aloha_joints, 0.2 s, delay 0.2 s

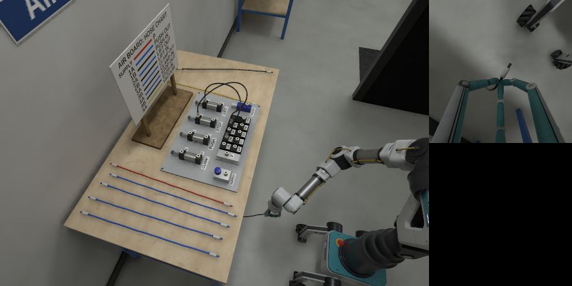R joints 36 26 -70 88 33 -74 -45, 492 -102 372, 2 0 -100, -25 97 -1, 1, tips 0 -10 200, 3 4 200, -5 3 201. Torso joints 214. Base. Camera 659 445 1841, 17 -53 -83, -95 -30 -1
[0.622, 0.457, -1.220, 1.531, 0.570, -1.300, -0.791, 0.01, 0.000, -0.010, 0.200, 0.003, 0.004, 0.200, -0.005, 0.003, 0.201, 0.214, 0.000, 0.000, 0.000]

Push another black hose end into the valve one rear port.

[0.599, 0.435, -1.222, 1.480, 0.603, -1.296, -0.815, 0.10, 0.000, 0.008, 0.194, -0.016, -0.009, 0.190, 0.016, -0.010, 0.190, 0.256, 0.000, 0.000, 0.000]
